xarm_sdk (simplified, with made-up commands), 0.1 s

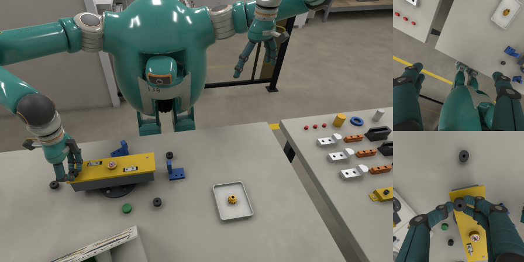R 456 -306 955, -1 0 -100, -99 17 1, 16, tips 0 -17 145, 12 17 146, -12 16 146. L 300 270 1152, 1 0 -100, 42 -91 1, 126, tips 0 75 145, 12 -74 147, -12 -74 147. Base. Camera 939 -50 1548, -69 15 -70, 20 98 2
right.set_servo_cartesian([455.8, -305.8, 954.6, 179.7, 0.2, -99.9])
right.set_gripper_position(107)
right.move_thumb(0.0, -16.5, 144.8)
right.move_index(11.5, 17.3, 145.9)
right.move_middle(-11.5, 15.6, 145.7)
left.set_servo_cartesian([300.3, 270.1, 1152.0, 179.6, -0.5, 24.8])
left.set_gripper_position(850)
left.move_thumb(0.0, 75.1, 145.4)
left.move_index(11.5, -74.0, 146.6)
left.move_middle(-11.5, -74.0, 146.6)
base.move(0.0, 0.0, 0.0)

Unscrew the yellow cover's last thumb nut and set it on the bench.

right.set_servo_cartesian([455.8, -305.8, 955.6, 180.1, 0.0, -71.4])
right.set_gripper_position(5)
right.move_thumb(0.0, -1.5, 138.7)
right.move_index(11.5, 4.8, 141.2)
right.move_middle(-11.5, 5.6, 141.7)
left.set_servo_cartesian([299.9, 270.3, 1151.9, 179.6, -0.5, 24.8])
